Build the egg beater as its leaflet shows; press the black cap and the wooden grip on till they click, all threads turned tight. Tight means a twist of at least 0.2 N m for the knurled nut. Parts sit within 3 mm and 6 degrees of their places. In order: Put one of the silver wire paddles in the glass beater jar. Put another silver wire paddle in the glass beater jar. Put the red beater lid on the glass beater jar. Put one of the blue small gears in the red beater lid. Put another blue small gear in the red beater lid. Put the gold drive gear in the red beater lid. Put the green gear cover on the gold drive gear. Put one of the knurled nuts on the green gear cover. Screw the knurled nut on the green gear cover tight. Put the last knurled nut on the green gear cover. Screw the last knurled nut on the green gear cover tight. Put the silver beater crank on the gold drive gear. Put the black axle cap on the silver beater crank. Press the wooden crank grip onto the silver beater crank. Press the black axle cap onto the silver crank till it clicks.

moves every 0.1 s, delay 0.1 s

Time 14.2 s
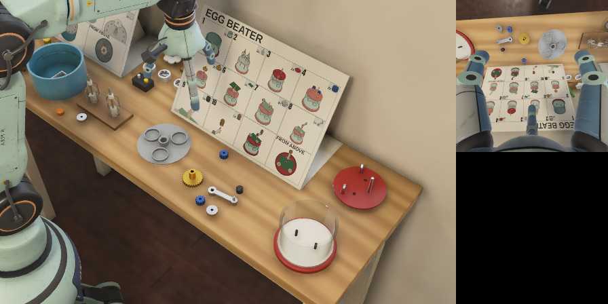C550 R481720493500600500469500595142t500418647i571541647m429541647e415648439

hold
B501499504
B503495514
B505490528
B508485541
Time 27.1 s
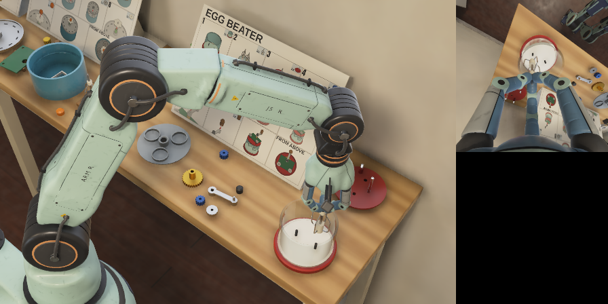C550 R553748431502600499422502563000t500492646i507504646m493504646e470658425

R500527499
R500520500
R500516500
R499513500
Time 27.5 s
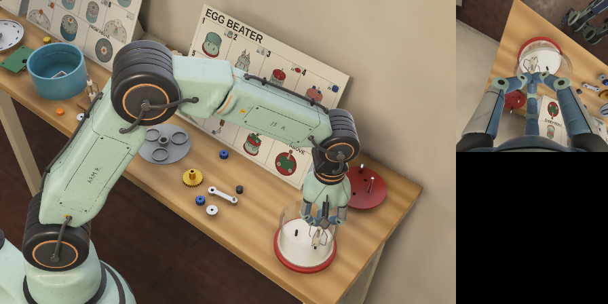C550 R553760431501600499422501563000t500492646i507504646m493504646e474660426

R499511500
R500507500
hold
hold
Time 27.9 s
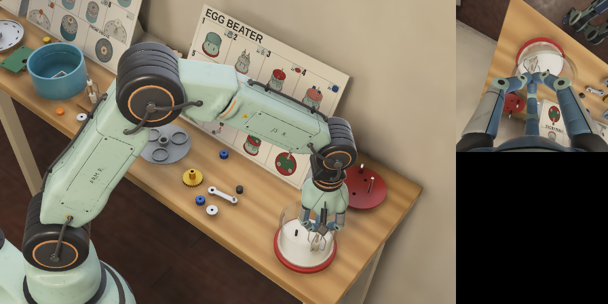C550 R553765431501600499422502563000t500492646i507504646m493504646e476661426

R500501500t500508495i491493494m509494494
Rt500499500i499500500m501500500
Rt500498500i502501500m498501500
Rt500496500i504502500m497502500
Rt500494500i506503500m494504500
R500500500t500494500i506504500m494504500
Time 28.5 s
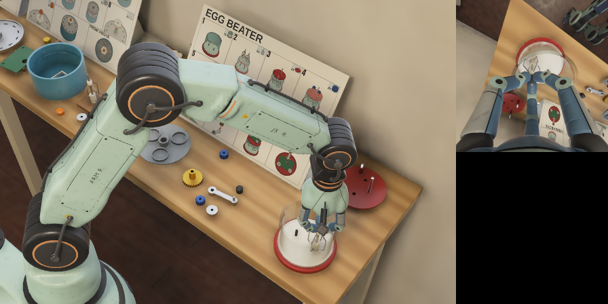C550 R553765431501600499422502563006t500488646i510505646m491505646e476661426

Rt500496500i504503500
Rt500499500
hold
hold
R500491500
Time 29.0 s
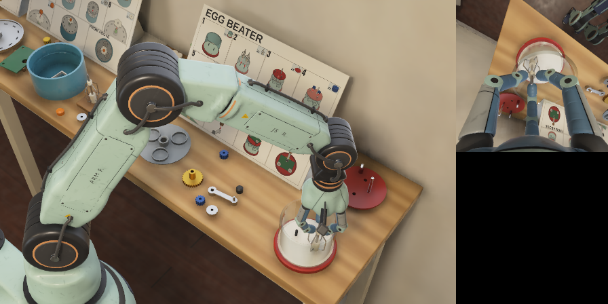C550 R553765431501600499422502563017t500484646i515509646m486509646e476661426

R499482501t500497500i502501500m498501500
R494478505
R488478511
R476480520
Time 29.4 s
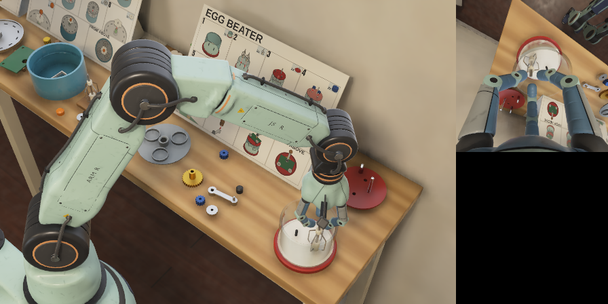C550 R552758432502600499422502563020t500482646i516509646m484509646e472659426

R467482528
R462485532
R460488534
R459491535
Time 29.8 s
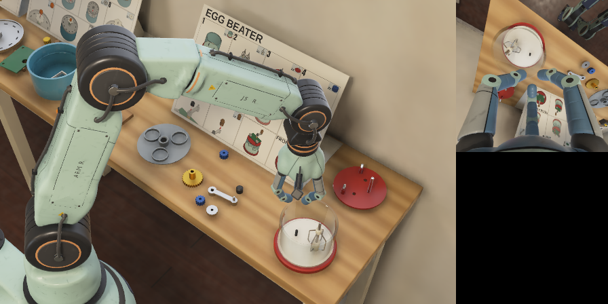C550 R538751443502600499422502563022t500481646i516510646m484510646e460653427

R459492535
R459493535
R459494535501501501500
R459495535
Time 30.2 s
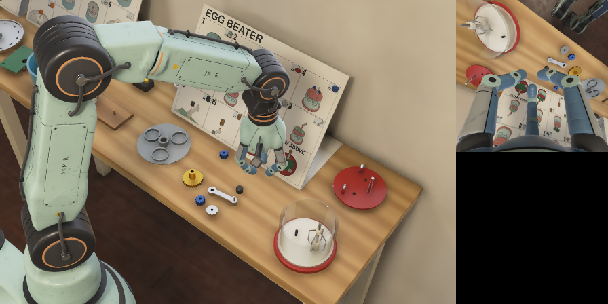C550 R518747460502600499422502563022t500481646i516510646m484510646e444649426

R459495535
R459496535
R459496535
R459497536
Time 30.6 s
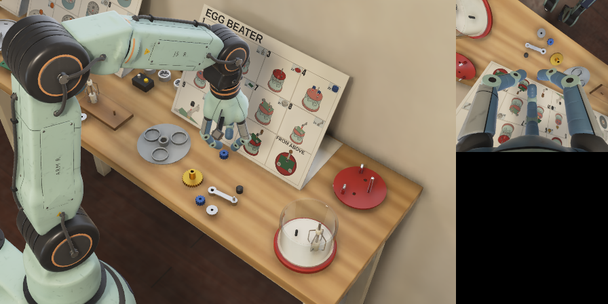C550 R502745473502600499423502564022t500481646i516510646m484510646e438647424

R458498536
R458498536501500502500
R458498536
R460499535501501501500
